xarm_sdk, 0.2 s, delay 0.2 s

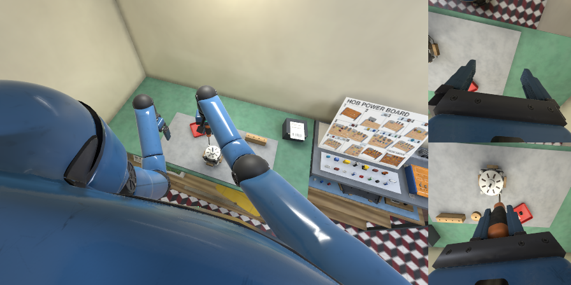R 492 247 223, 0 0 -100, -34 94 0, 30. L 400 479 166, 0 0 -100, -10 99 0, 94. Base. Head 25 60. Camera 89 28 912, 45 21 -87, 43 -90 0
right.set_servo_cartesian([491.6, 247.2, 223.1, -179.7, -0.1, -160.2])
right.set_gripper_position(273)
left.set_servo_cartesian([399.7, 479.3, 165.9, -179.9, 0.0, -174.0])
left.set_gripper_position(850)
base.move(0.0, 0.0, 0.0)
head.move(25.2, 60.3)

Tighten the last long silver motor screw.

right.set_servo_cartesian([492.7, 248.8, 219.7, -179.9, 0.4, -213.8])
right.set_gripper_position(221)
left.set_servo_cartesian([400.5, 479.8, 165.2, -179.8, -0.1, -174.1])
head.move(25.1, 60.3)
